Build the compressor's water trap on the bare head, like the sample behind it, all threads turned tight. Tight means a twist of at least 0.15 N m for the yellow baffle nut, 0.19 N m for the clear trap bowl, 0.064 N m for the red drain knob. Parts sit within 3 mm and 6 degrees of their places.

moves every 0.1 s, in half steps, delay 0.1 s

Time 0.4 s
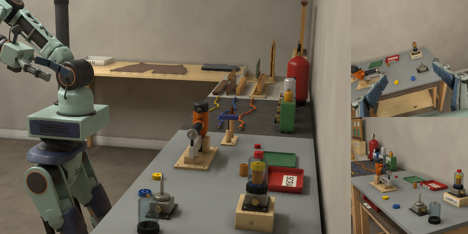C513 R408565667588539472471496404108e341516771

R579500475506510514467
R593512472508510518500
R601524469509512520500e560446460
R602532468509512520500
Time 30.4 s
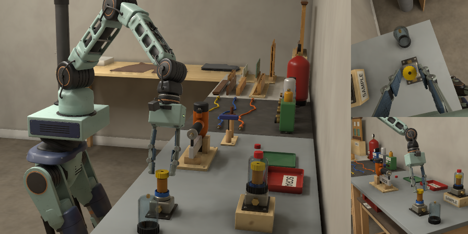C513 R487623619492594468403500524053e450514706

R499498499513474498500
R500500497520462497500
R500500497527450498500
R499502499530444501500
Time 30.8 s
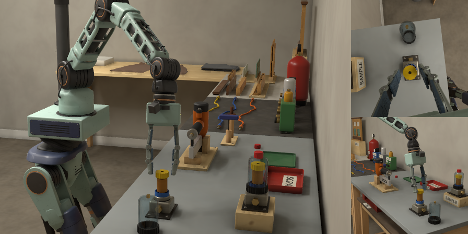C513 R486623618500598481400499497053e442516698

R499502499527448504500
R499502499523456505500
R500502500516466504500
R500502500510480501500
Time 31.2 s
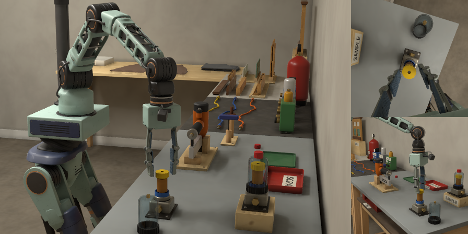C513 R486624618500600498407500464053e439523688

R500500500504490501500
hold
hold
hold
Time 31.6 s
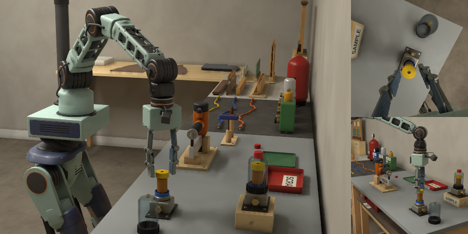C513 R486624618500600500408500460053e439525687

R500500500500500500479
R503500500
hold
R501502501500510500500
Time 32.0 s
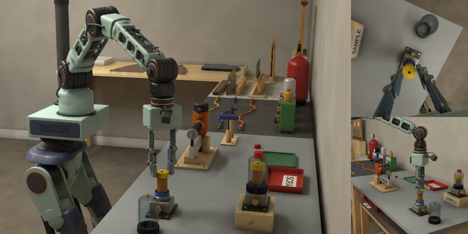C513 R487623618500600500408500460037e439525687

R500502500500548500500
R500502500500588500500
R500502500500606500494
R501502501501610499500
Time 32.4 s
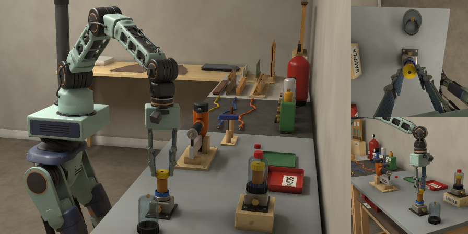C513 R487623618500600500401500514037e442525689

R501502501501612499500
R501502501500612500500
R501502501500610500500
R503504500500610500500e527506515
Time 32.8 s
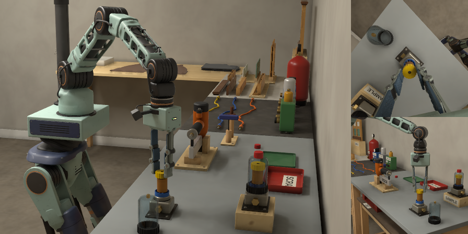C513 R486623618500600500444500583037e446525691

R503504500500610500500
R503504500500610500500
R503504500501612499500
R503504500501610499500
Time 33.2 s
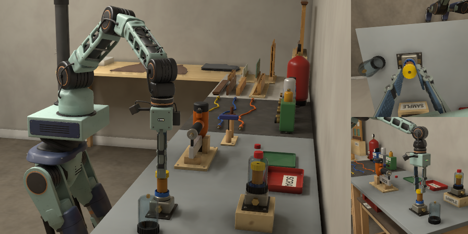C513 R486623618500600500525500597037e452526695

R503504500500610500500
R503504500500612500500
R501504499501612499500
R501504499501612499500e526514511
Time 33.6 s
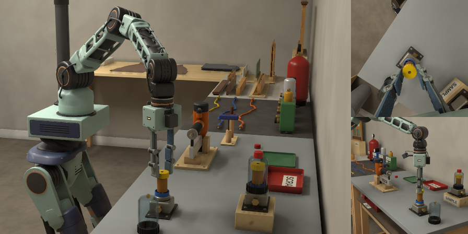C513 R486623619500600500588500547037e456527697

R501504499500612500500
R501504499500612500500
R501504499500612500500
R500504497500610500500
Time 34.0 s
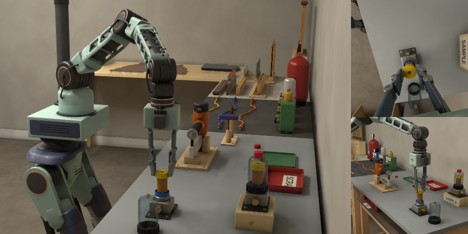C513 R487623619500600500594500465037e461530700

R500504497500610500500
R499504499500610500500
R499506499500610500500
R499506499501612501500e523522508
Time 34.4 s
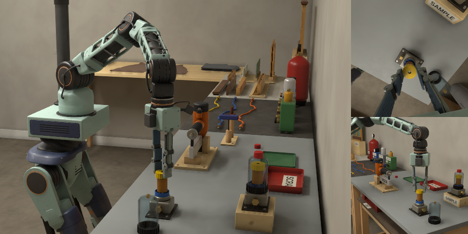C513 R487623618500600500537500407037e465533701

R499506499501610501500
R499506499501612501500
R497506500501610501500
R499506501501610501500
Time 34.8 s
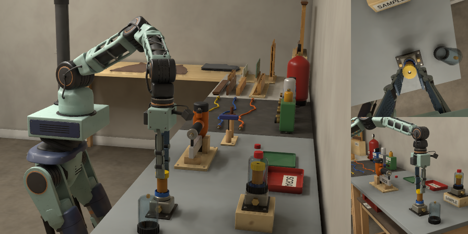C513 R487623618500600500456500410037e469536703

R499506501501612501500
R499506501501602501500e517522505
R499506501500564500500
hold
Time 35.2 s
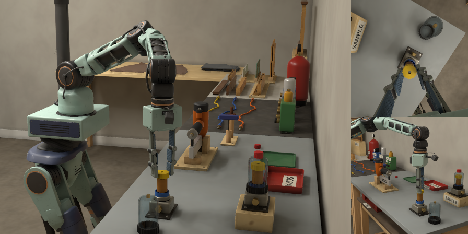C513 R487623618500600499409500459037e472540704

hold
hold
R499506501503498500516
R499506501503492500500
R499506501501452501500
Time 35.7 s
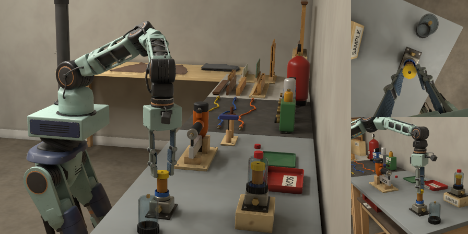C513 R487623618500600499408500461038e472540704

R500500500500412500500
R500498500500392500500
R499500499499390499500e487486496
R500500500499388499500
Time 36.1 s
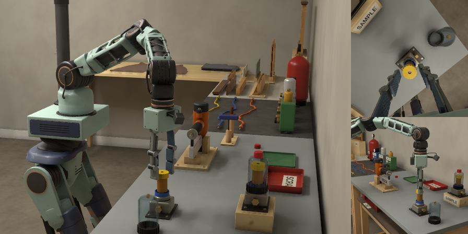C513 R487624618500600500451500413053e469537703

R499500501500390500500
R500498500500390500500
R500500500500388500500
R501498499500388500500
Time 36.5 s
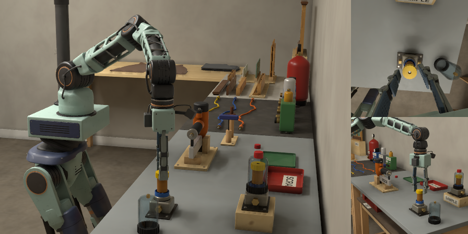C513 R487624618500600500532500405053e465533701

R500498500500388500500
R500500500499388499500
R500500500499390499500
R500500500500388500500e486490492
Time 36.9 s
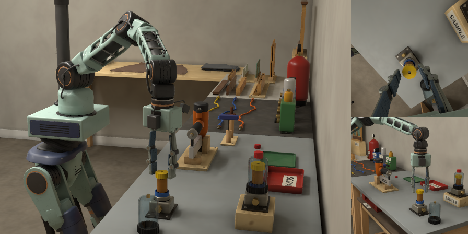C513 R487624618500600500587500451053e461531699

R499500499500388500500
R500500500500390500500
R500500500499390501500
R500500500499390501500
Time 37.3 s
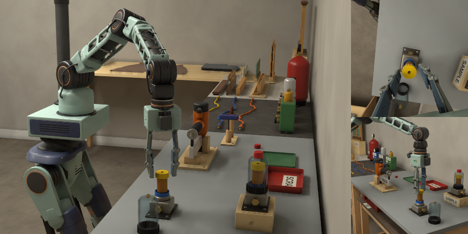C513 R487624618500600500591500542053e456528697

R500500500500390500500
R499500499500390500500
R500498500500388500500
R501498501500388500500
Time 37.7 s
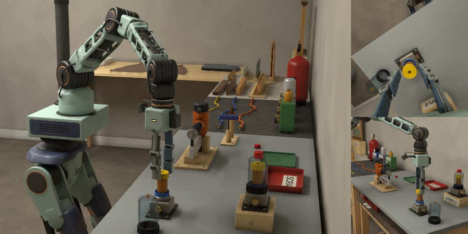C513 R487624618499600500530500595053e451526694

R500500500500388500500
R500500500500390500500e483498492
R500500500500392500500
R500500500500390500500
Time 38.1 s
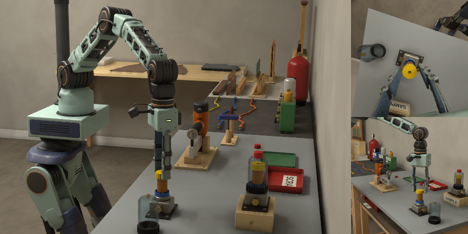C513 R487624618500600500449500586053e447525692

R499500499500388500500
R500500500500390500500
R501500501500390500500
R500500500500390500500
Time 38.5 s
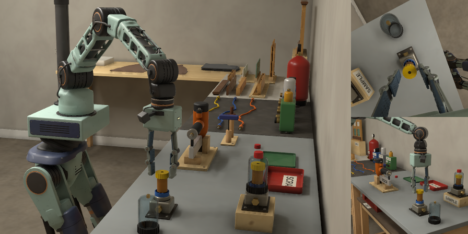C513 R487624618499600500404499529053e443525689

R499500499499398499500
R500500500499438499500
R500500500500476500500
hold
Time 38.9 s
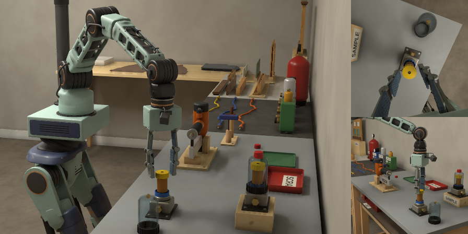C513 R487624618500600500408500461053e439525687

R500500500
R500500500500500500479
hold
hold
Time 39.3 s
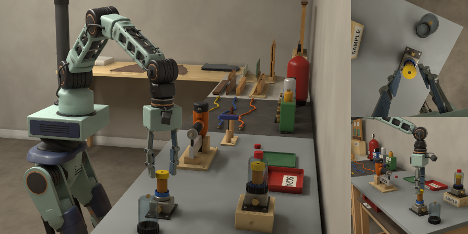C513 R487624618500600500408500460050e439525687

hold
R500500500500508500500
R500500500501548499500
R500500500501590499494
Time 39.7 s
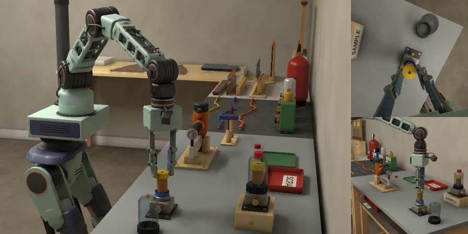C513 R487624618500600500406500466037e440525687

R500500500500608500500
R501500501500610500500
R501500501500612500500e527500518
R501500501500610500500
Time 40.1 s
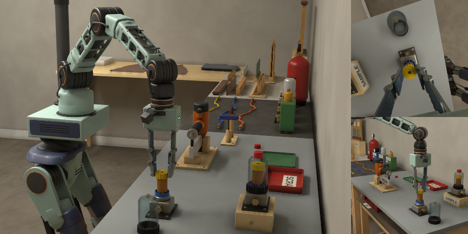C513 R486624618500600500406500535037e443525689

R501500501500610500500
R503500500500612500500
R503500500501612499500
R503502500501610499500
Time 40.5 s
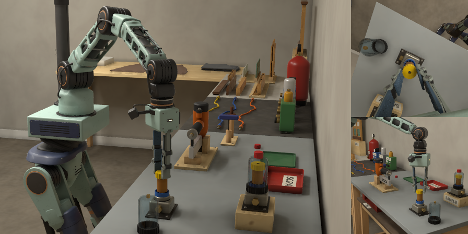C513 R486624618500600500463500593037e448525692

R503502500503612500500
R503502500501610501500
R503502500500612500500e529510513
R501502499500612500500
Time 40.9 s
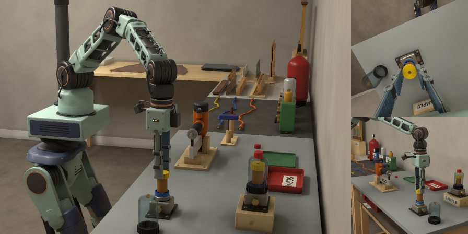C513 R486624618500600500553500585037e454527696

R501502499500610500500
R501502499500612500500
R501502499500612500500
R501502499500610500500
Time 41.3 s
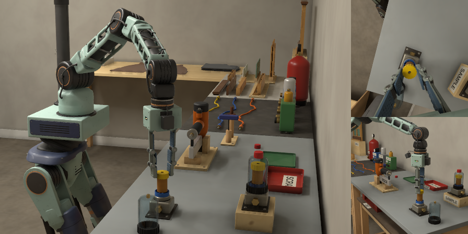C513 R487624619500600500596500527037e458529698

R501502499500612500500
R500502497500612500500
R500502497500612500500e524516512
R499502499500610500500
